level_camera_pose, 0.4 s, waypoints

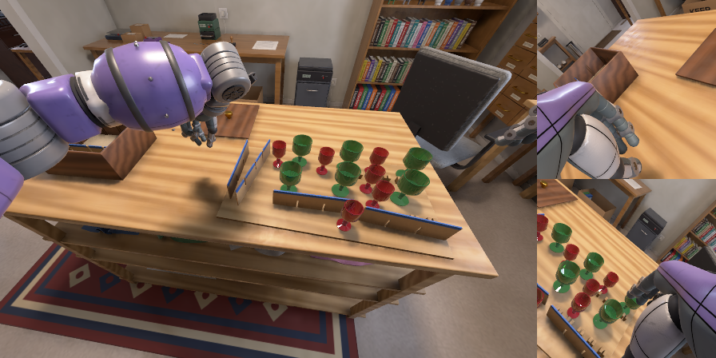R 340 166 169, 0 100 0, 0 0 100, 96, tips 15 -12 123, 21 106 124, 4 106 125, -13 107 122. L -167 314 418, -6 100 3, 88 6 -48, 12, tips 15 -33 124, 24 -60 126, 6 -60 125, -10 -40 66. Base. Head 0 48. Camera 456, 0 74 67, 100 0 0
R585541292500600500500500600096t500500500i500500500m500500500r500500500 L458578355494600503588506452012t500500500i500500500m500500500r500500500 B500500500 E500500

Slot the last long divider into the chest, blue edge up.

L458579355494600503588506452012t500501500 B509435522
